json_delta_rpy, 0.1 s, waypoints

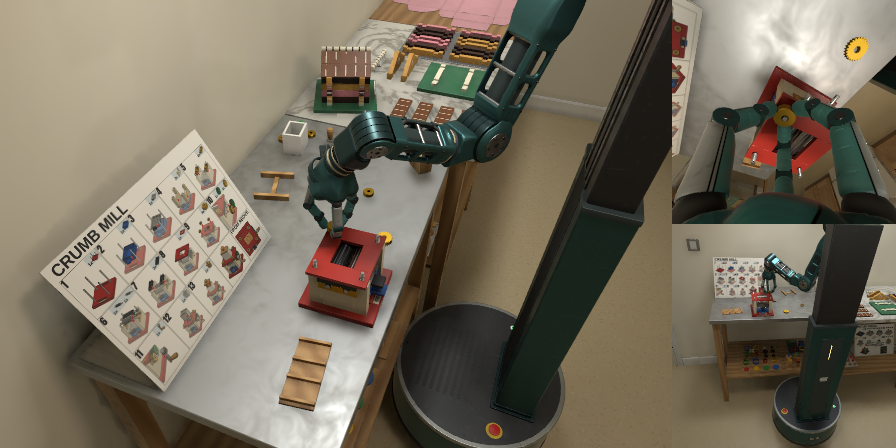R 384 284 993, 0 0 -100, -100 -5 0, 22, tips 0 -18 152, 17 10 153, -17 10 152. Base. Camera 94 964 1700, 28 -67 -69, -92 -38 0

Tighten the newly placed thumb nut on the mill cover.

{"arm": {"position": {"x": 0.5, "y": 1.3, "z": 0.8}, "rotation": {"roll": 0.0, "pitch": -0.3, "yaw": -44.7}, "grip": 0.05, "thumb": {"thumb_x": 0.0, "thumb_y": 10.7, "thumb_z": -4.8}, "index": {"index_x": -15.8, "index_y": -8.9, "index_z": -7.9}, "middle": {"middle_x": 13.6, "middle_y": -7.8, "middle_z": -6.7}}, "base": {"forward": 0.3, "left": 0.0, "turn_left": 0.0}}
